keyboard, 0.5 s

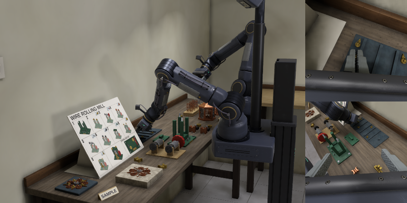R 224 393 2169, -66 61 -45, -50 9 86, 110. L -122 633 1957, -66 74 10, 15 0 99, 4. Camera 670, 0 22 98, 100 2 0

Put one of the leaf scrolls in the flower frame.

L> d1 r20
